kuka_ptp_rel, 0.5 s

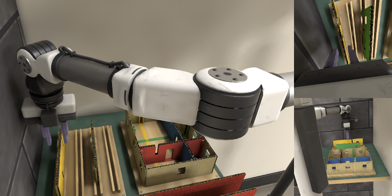R joints -42 92 95 62 -94 -86 44, 883 130 102, 1 0 -100, -89 -45 0, 30. Torso joints 611. Base. Camera 595 505 521, 13 -83 -55, -98 -20 6

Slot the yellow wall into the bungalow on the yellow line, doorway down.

PTP_REL {A1 0.00, A2 -2.00, A3 0.79, A4 0.03, A5 1.69, A6 1.12, A7 -0.03}
